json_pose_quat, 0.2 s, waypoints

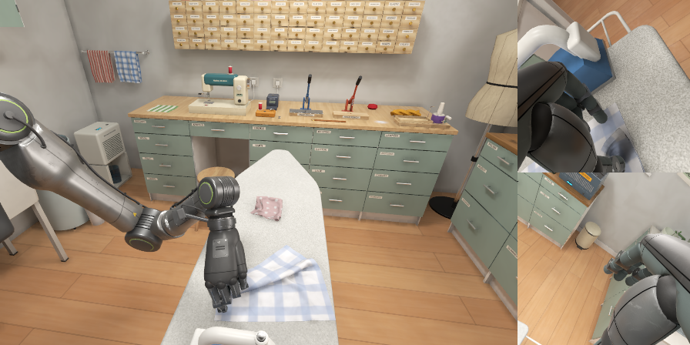R 709 44 1567, 0 0 -100, 100 0 0, 114, tips 18 -13 147, 25 124 148, 5 125 149, -15 125 145, -33 123 122. L 554 231 909, 11 9 -99, -18 98 7, 29, tips 18 -23 148, 18 -88 149, 7 -52 88, -12 -48 78, -26 -46 70. Camera 686 -169 1469, -11 87 -48, 99 14 1
{"right": {"position": [0.709, 0.044, 1.567], "rotation": [0.000, -0.707, -0.707, 0.002], "gripper": 0.114, "thumb": [0.018, -0.013, 0.147], "index": [0.025, 0.124, 0.148], "middle": [0.005, 0.125, 0.149], "ring": [-0.015, 0.125, 0.145], "little": [-0.033, 0.123, 0.122]}, "left": {"position": [0.554, 0.231, 0.909], "rotation": [0.058, -0.087, 0.994, 0.039], "gripper": 0.029, "thumb": [0.018, -0.023, 0.148], "index": [0.018, -0.088, 0.149], "middle": [0.007, -0.052, 0.088], "ring": [-0.012, -0.048, 0.078], "little": [-0.026, -0.046, 0.070]}}

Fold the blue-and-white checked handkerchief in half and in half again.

{"left": {"position": [0.561, 0.239, 0.936], "rotation": [0.056, -0.100, 0.993, 0.039], "thumb": [0.018, -0.024, 0.148], "little": [-0.025, -0.046, 0.071]}}
